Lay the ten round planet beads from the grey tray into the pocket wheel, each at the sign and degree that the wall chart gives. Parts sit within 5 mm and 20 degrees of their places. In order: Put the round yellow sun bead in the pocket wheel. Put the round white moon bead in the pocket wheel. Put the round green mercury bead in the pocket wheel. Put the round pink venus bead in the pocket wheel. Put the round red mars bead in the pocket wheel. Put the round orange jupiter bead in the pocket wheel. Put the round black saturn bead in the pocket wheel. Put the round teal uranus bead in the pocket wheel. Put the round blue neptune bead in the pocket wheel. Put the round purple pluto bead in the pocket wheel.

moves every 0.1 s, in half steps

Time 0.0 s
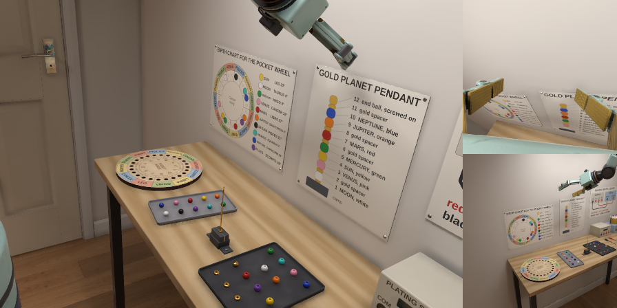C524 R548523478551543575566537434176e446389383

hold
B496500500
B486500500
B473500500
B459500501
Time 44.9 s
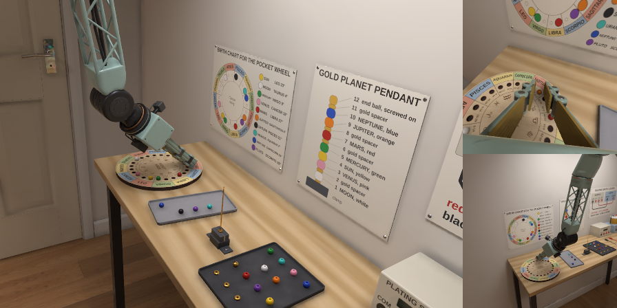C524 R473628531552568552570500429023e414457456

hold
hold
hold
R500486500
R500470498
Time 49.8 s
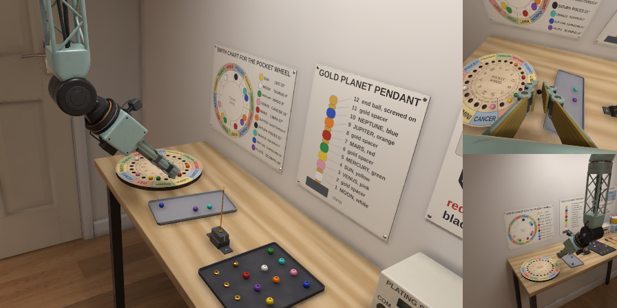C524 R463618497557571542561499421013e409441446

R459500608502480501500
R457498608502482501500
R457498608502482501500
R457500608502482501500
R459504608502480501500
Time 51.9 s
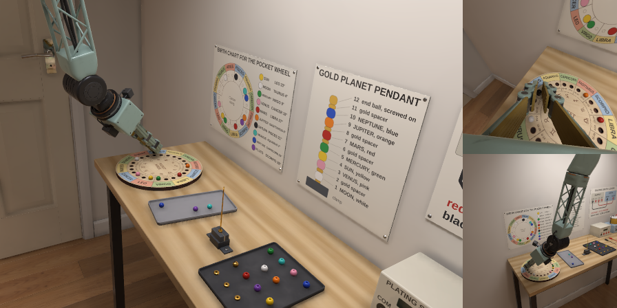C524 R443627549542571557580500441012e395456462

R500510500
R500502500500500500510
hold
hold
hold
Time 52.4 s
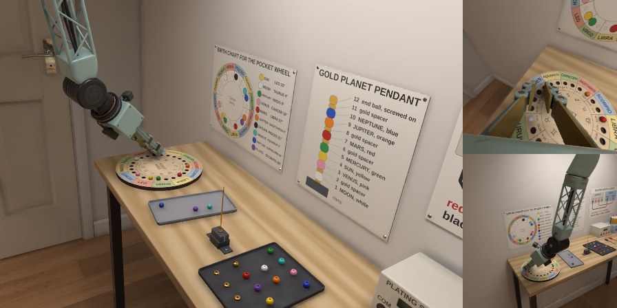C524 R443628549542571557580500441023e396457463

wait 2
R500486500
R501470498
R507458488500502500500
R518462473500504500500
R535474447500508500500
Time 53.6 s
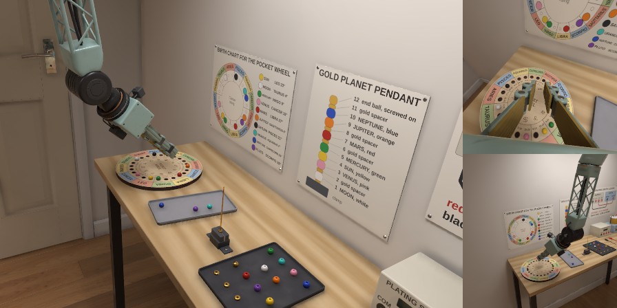C524 R458618527548570553573500432023e405446451

R566500403500518498500
R568502402500518498500
R570502402500518498500
R568502402499518496500
R566506403499518496500
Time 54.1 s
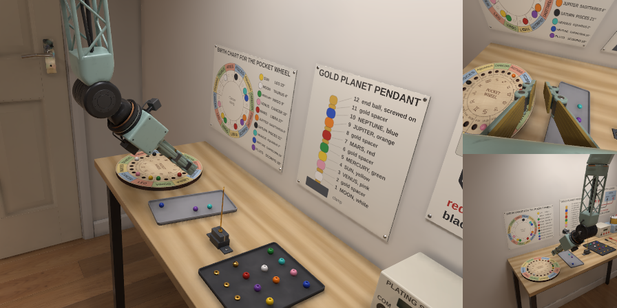C524 R476618500556569546562501422023e418444443

R566514403500518498500
R565520407500518498500
R560526414500516498500
R545524436497514497500
R529520458
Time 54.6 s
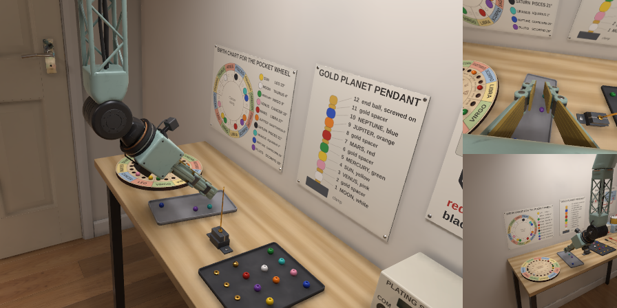C524 R491623477562568539552501414023e433448437

R512510481498506499500
hold
hold
hold
R500510500
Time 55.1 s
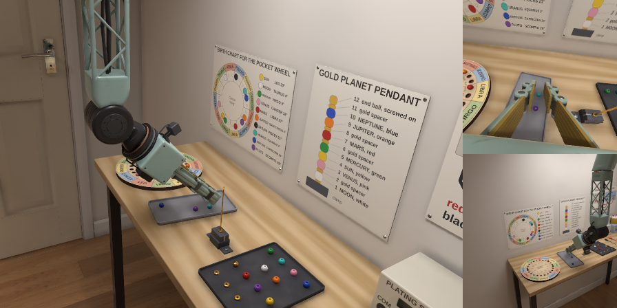C524 R493625475563568536550500413023e434449437

R500520500
R500524500
R500520500
R500512500
R500506500
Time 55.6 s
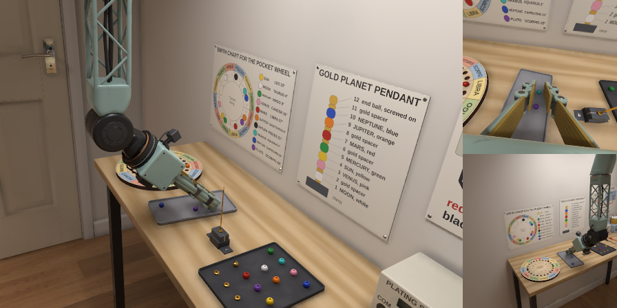C524 R493629475564568536550500413023e436453440

hold
R500500500500500500487
hold
hold
hold
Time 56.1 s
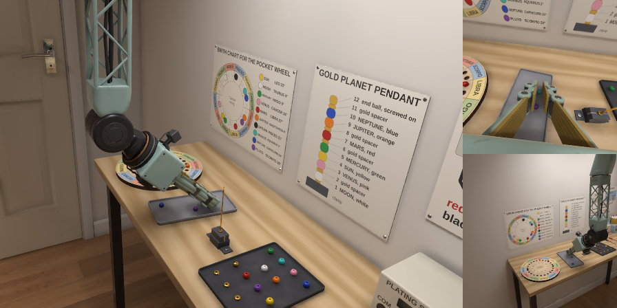C524 R493629475564568536550500413013e436454440

hold
R500500500500500500496
R498500500500500500504
hold
R500500500
R502498500
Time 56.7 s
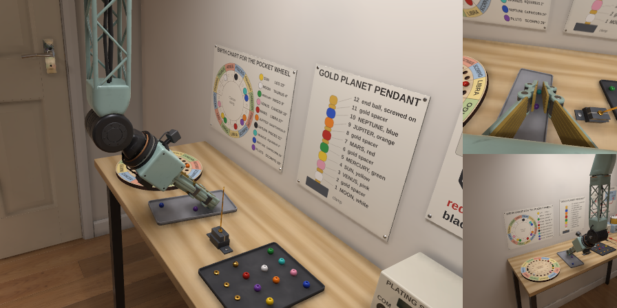C524 R493629475564568536549500413012e436454440

R500482500
R499466502
R493454512500498500500
R488456527500496500500
R477466553500494500500
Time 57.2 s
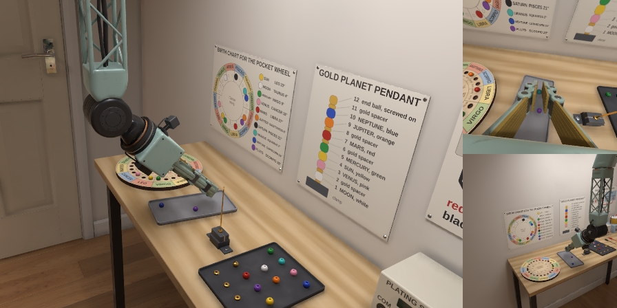C524 R491620479563568538551500414012e432446437

R466478574500490500500
R459490590500488500500
R457494596502486500500
R457500596502484500500
R457500596502484500500
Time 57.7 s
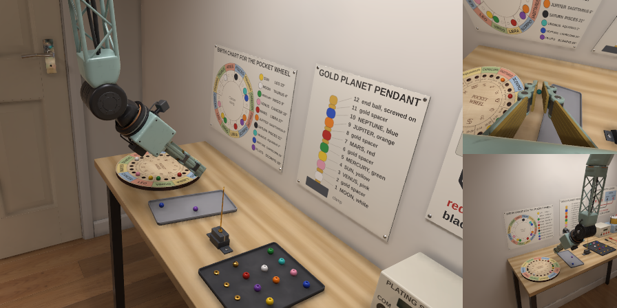C524 R481618502559568543560499420012e420445443

R457500596502484501500
R455500597500484502500
R455500597500482502500
R457500596502482501500
R459502596502484501500
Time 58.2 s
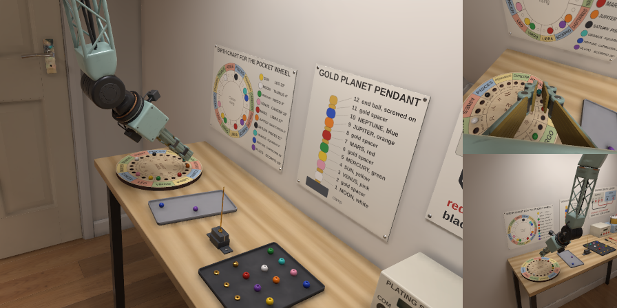C524 R469619527553568550569499428012e410448451

R457506596502484500500
R458512592502484500500
R462516585504486499500
R474516564504488501500
R483512541502492501500
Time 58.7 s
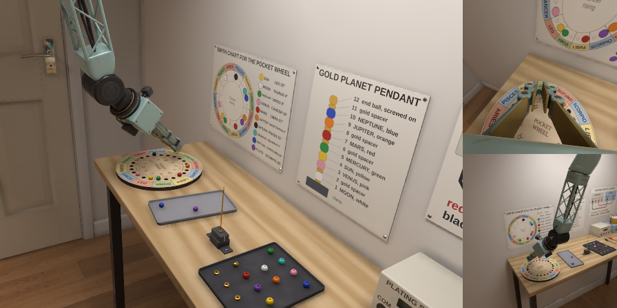C524 R461622547548568555576499435012e404455458

R492506518
hold
hold
hold
R500512498
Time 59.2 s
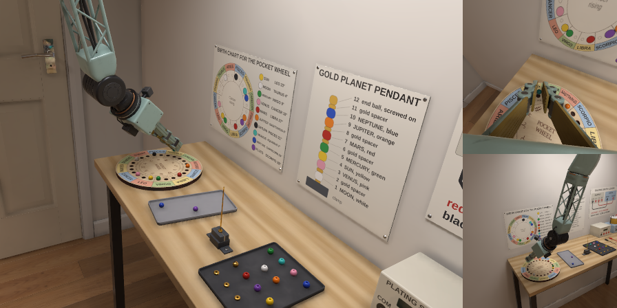C524 R460623549547568557577500436012e404456459

R500522498
R500528500
R500524500
R500516500
R500506500500498500510
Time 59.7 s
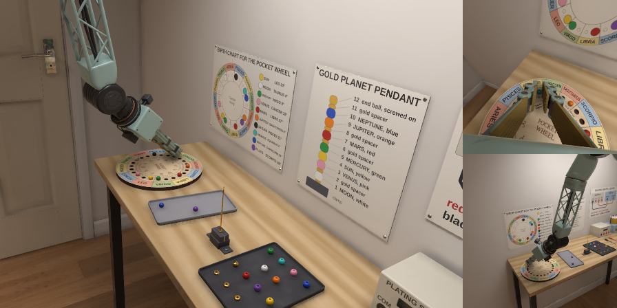C524 R460628549547568557577500436012e405460462

R500500500
hold
hold
hold
hold
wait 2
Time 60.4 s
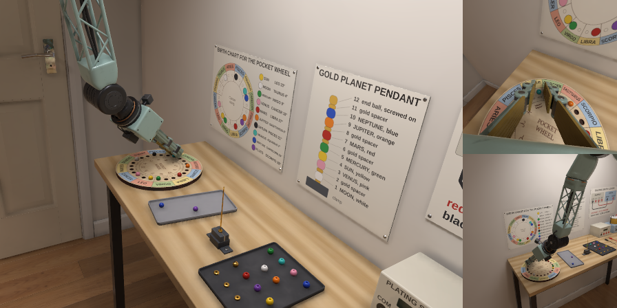C524 R460628549546568557578500437023e405460461

R500484500
R501470498
R501458485500502500500
R501464467500504500500
R502470438500506500500
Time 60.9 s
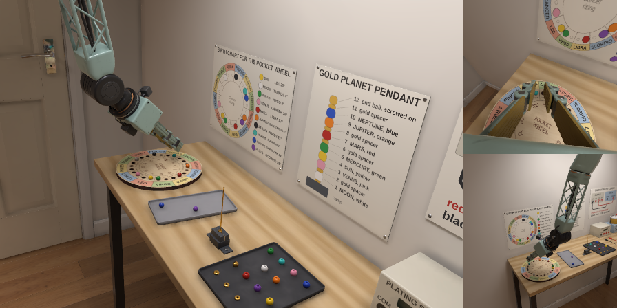C524 R460620544547568557577500436023e404454457

R502482411498510500500
R504492394499512502500
R504498386499512502500
R506502384498512500500
R504504384496514501500
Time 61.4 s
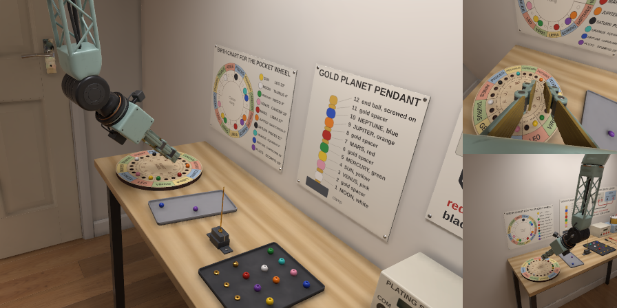C524 R460618517551568552571501430023e407445450

R504504384496514501500
R506504384496514501500
R504508384496514501500
R504514386496514501500
R505522388496514499500
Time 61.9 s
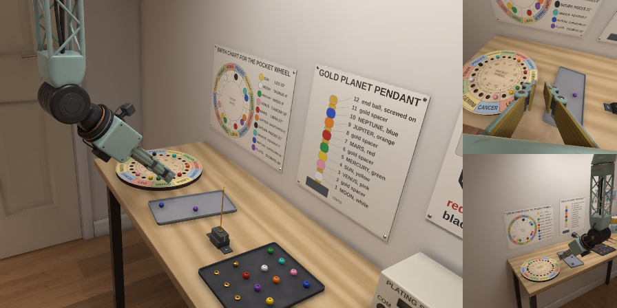C524 R461619490554570547564502423023e412442445

R505528396496512499500
R505526423496510499500
R505520450498508500500
R501512477
R500506492
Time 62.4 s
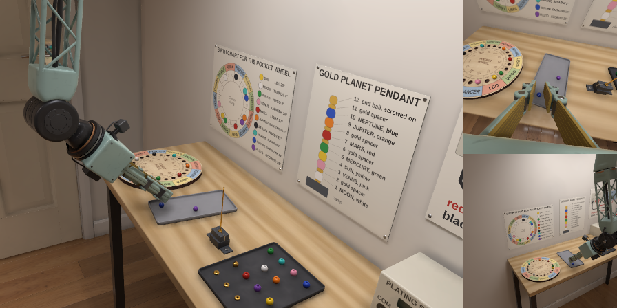C524 R461624473557570543559501419023e418447446

hold
hold
R500510500
R500520500
R502524500
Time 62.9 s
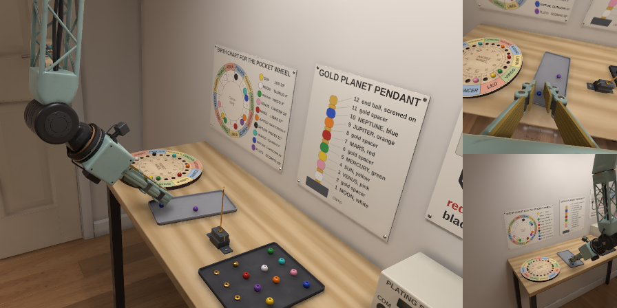C524 R461626473557571542559500419023e418449447

R502520500
R500512500
R500506500
R500502500498502500500
R500502500498502500487
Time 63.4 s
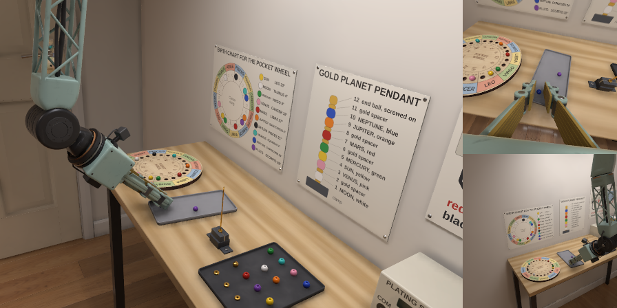C524 R462629473558571541558500419023e419452449

hold
hold
hold
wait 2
R500482500500500500496
R500464502
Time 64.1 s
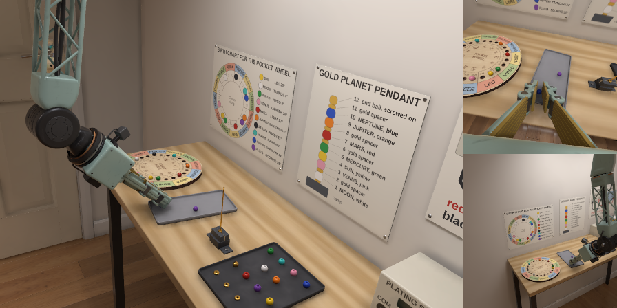C524 R462629473558571541558500418013e418451449

R499454513500502500500
R501458531500506500500
R502468561498512500500
R503476585498516500500
R504490604498520499500
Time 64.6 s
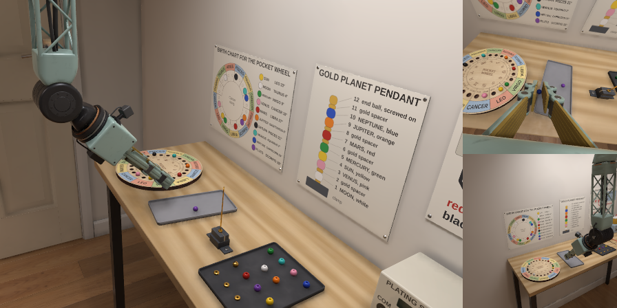C524 R462619481559571538554500416013e408441446

R503496610500522498500
R502500613501520498500
R503498612502520500500
R503498612502518500500
R504500614502518500500
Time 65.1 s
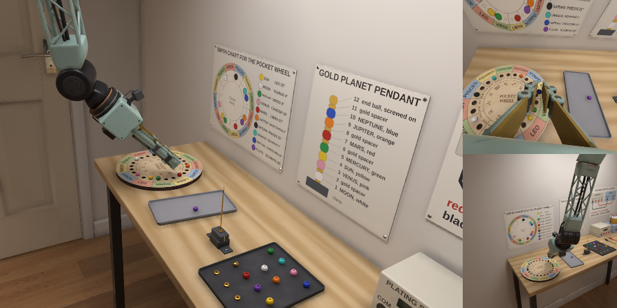C524 R463618513566571524535499406013e395446455

R503504612501518498500
R503508612503518497500
R505514608503518497500
R507518599503514497500
R505516575503510497500
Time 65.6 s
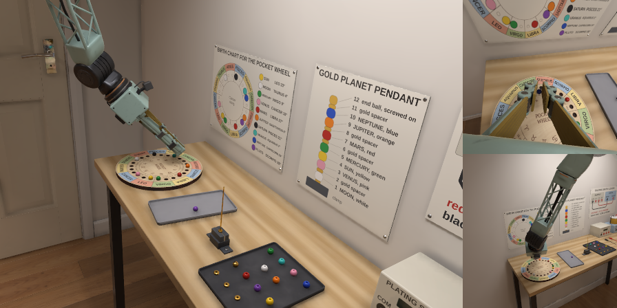C524 R464621538569572512519499402013e390462468

R505512546503504497500
R503506522503500497500
hold
hold
hold
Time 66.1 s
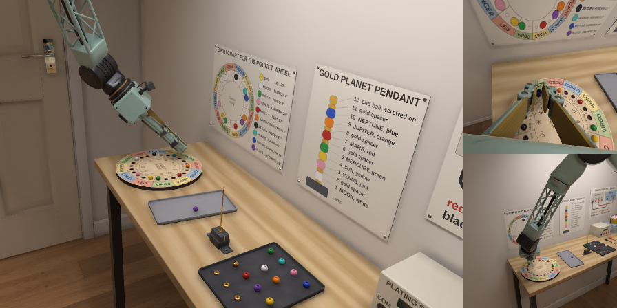C524 R464623547570571511515499401013e389467471

R501510498
R501522498
R500528500
R500524500502500500500
R500512500
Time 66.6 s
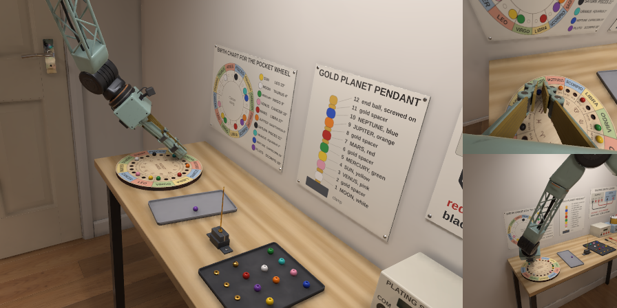C524 R464627547570570510515500401013e389470472

R500506500500500500510
hold
hold
hold
hold
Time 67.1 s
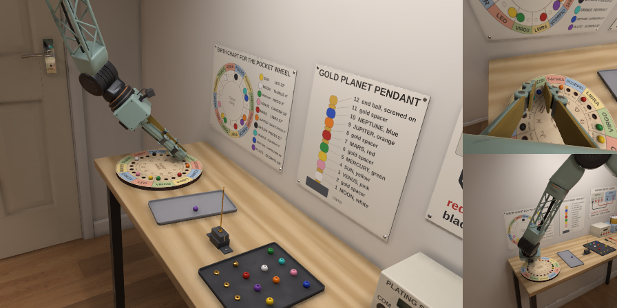C524 R464628546570570510515500401023e389471473

hold
hold
R500484500
R501468498
R503458485500498500500
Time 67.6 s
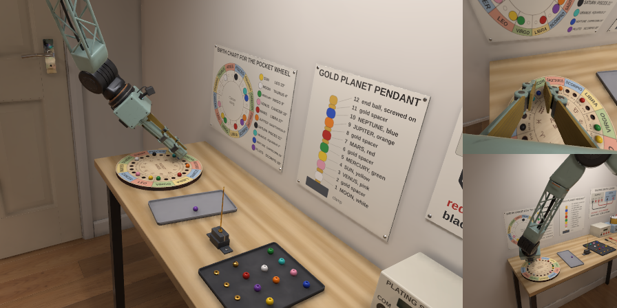C524 R464625546570570510515500401023e389469472

R509462467500496500500
R516472437500492500500
R525480412500488500500
R530492392500486500500
R531498388500486498500
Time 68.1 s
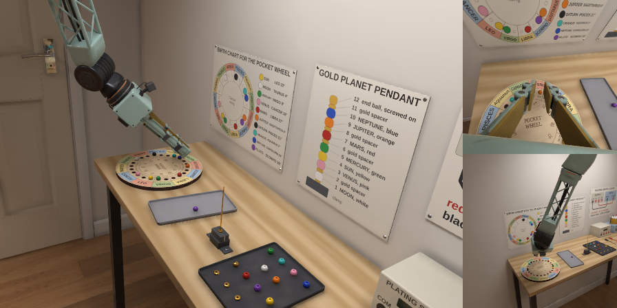C524 R468618532570570516523500403023e394455462

R531500386500486498500
R531500384498486499500
R532500384498486500500
R532504384498486500500
R532508384498488499500
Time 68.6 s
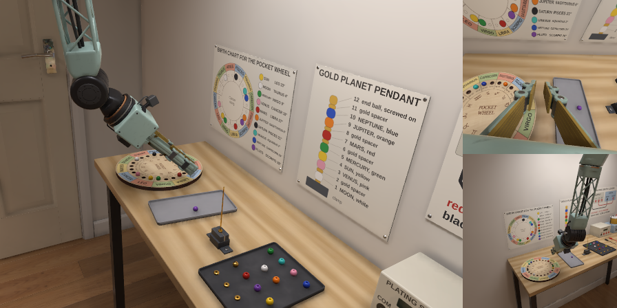C524 R476618503567569527537501407023e408445450

R531514386498488499500
R530522390500488498500
R530526399500488500500
R522526425500490500500
R515520451498494500500
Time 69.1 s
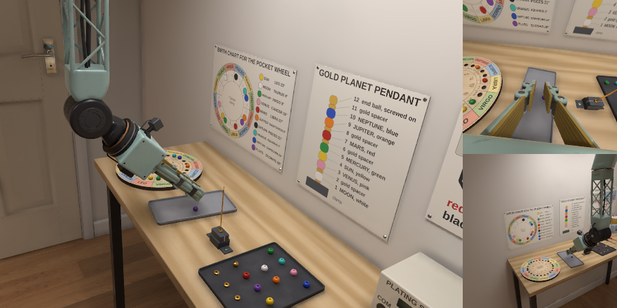C524 R483623475564568536548501412023e428447441

R507510478
hold
hold
hold
R502510500
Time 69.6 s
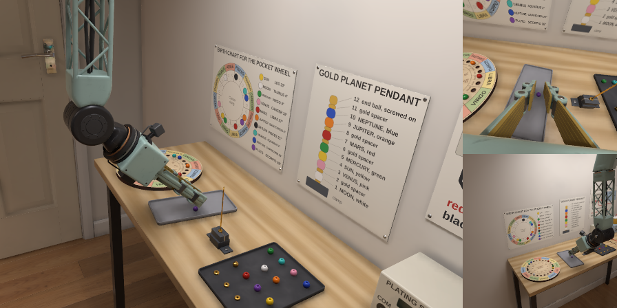C524 R484624471563568536550500413023e430448440

R500520500500500498500
R500524500
R500520500
R500512500
R500508500
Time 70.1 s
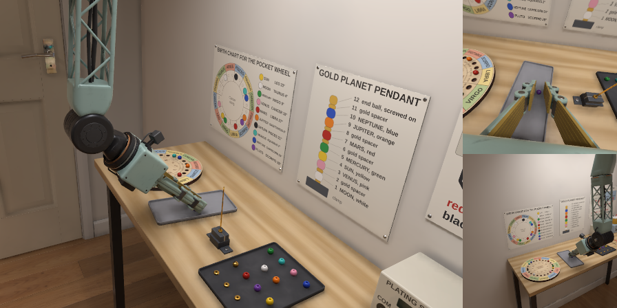C524 R484629471564568536550500413023e432453443

hold
hold
R500500500500500500487
hold
hold
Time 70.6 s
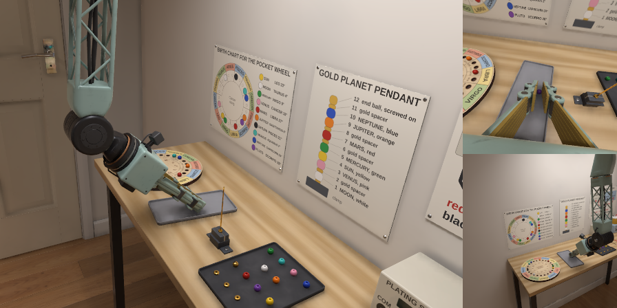C524 R484629471564568536550500413013e432454443

hold
R500500500500500500496
R500500500500500500496
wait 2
R500482500
R500464502
R496452511
R494456528500496500500
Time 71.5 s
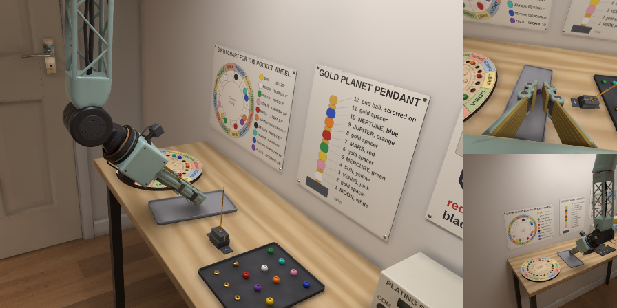C524 R484624471564568537550500413012e429448440

R490468554500492500500
R485478575500490500500
R480490591500488500500
R479494597500486500500
R480498599502484501500
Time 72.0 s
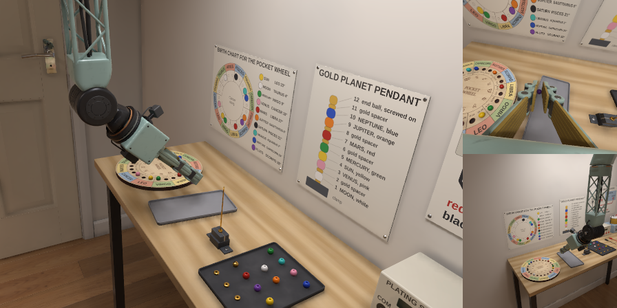C524 R480619491561568541557499418012e420444442

R479500597502484501500
R479504597502484501500
R479508597502484501500
R479514593502484501500
R481516587502486501500
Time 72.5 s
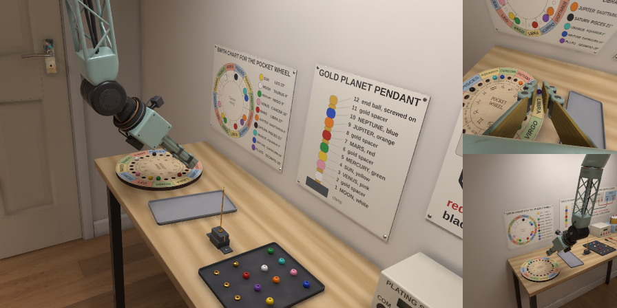C524 R475620516555568548566499425012e415448449

R486516565502488501500
R491514541
R496508517
R499504504502496500500
hold
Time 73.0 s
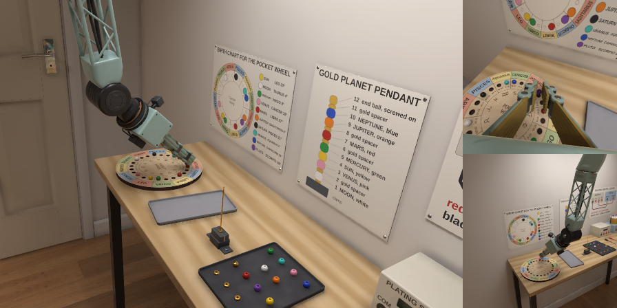C524 R473623526552568551570500429012e414452452

hold
R500512500
R500522500
R500526502
R500522500
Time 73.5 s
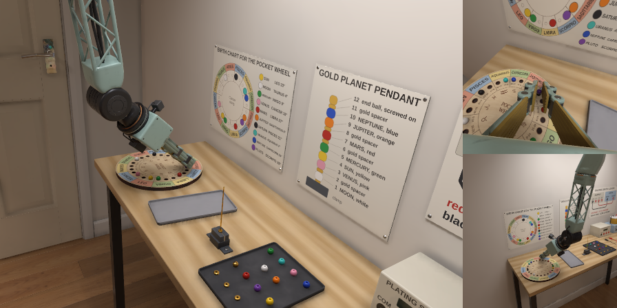C524 R473626526552568552570500429012e415455454

R500514500
R500508500500500500511
hold
hold
hold
